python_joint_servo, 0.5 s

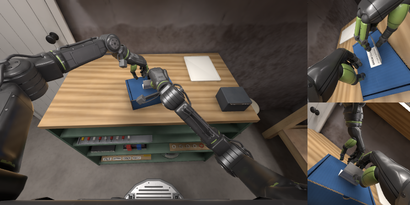R joints 32 12 -44 109 -9 -61 38, 561 10 137, 56 17 -81, 78 23 59, 16, tips 15 32 124, 23 63 125, 6 63 125, -10 41 66, -21 39 59. L joints 88 25 -95 63 109 -50 -36, 623 71 116, 6 2 -100, -41 91 -1, 21, tips 16 -28 125, 21 -65 125, 4 -64 126, -13 -65 122, -28 -67 110. Torso joints 457. Base. Head 0 52. Camera 101 0 559, 62 0 -79, 0 -100 0
right.servo_j([0.552, 0.205, -0.764, 1.911, -0.152, -1.067, 0.669])
right.gripper.move(0.016)
right.move_thumb(0.015, 0.032, 0.124)
right.move_index(0.023, 0.063, 0.125)
right.move_middle(0.006, 0.063, 0.125)
right.move_ring(-0.010, 0.041, 0.066)
right.move_little(-0.021, 0.039, 0.059)
left.servo_j([1.534, 0.430, -1.651, 1.096, 1.895, -0.873, -0.630])
left.gripper.move(0.021)
left.move_thumb(0.016, -0.028, 0.125)
left.move_index(0.021, -0.065, 0.125)
left.move_middle(0.004, -0.064, 0.126)
left.move_ring(-0.013, -0.065, 0.122)
left.move_little(-0.028, -0.067, 0.110)
torso.move(0.457)
base.move(0.000, 0.000, 0.000)
head.move(-0.001, 0.902)

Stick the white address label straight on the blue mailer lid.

right.servo_j([0.609, 0.182, -0.793, 1.920, -0.142, -1.228, 0.703])
right.gripper.move(0.007)
right.move_thumb(0.015, 0.036, 0.124)
right.move_index(0.024, 0.057, 0.125)
right.move_middle(0.006, 0.057, 0.125)
left.servo_j([1.538, 0.618, -1.713, 1.450, 1.780, -0.775, -0.457])
left.gripper.move(0.020)
left.move_thumb(0.015, -0.030, 0.125)
left.move_index(0.021, -0.064, 0.125)
left.move_middle(0.004, -0.065, 0.126)
head.move(0.000, 0.900)
